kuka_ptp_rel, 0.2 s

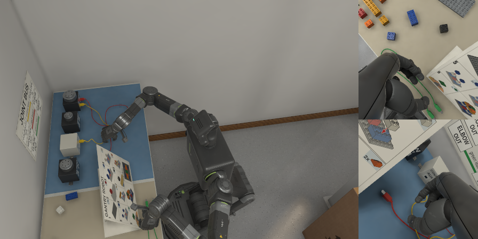R joints 78 59 -62 113 -125 91 -140, 499 -308 145, -4 -23 -97, 100 2 -4, 15, tips 15 26 124, 15 67 125, 6 44 75, -10 41 66, -22 39 60. L joints 115 64 -87 120 -83 92 -45, 416 222 234, 12 -64 -76, -35 -74 57, 31, tips 15 -24 124, 23 -70 125, 6 -70 125, -10 -41 66, -21 -39 60. Torso joints 278. Base. Camera 439 738 1652, -20 -57 -79, -96 29 3

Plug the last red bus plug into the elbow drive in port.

R: PTP_REL {A1 0.67, A2 -3.92, A3 -0.83, A4 -1.16, A5 -1.48, A6 1.04, A7 1.27}
R: GRIP(15.3)
L: PTP_REL {A1 -0.04, A2 0.02, A3 -0.02, A4 -0.06, A5 -0.02, A6 -0.03, A7 -0.08}
L: GRIP(31.3)
SET_base({forward -4.9, left -14.1, turn_left -0.91})
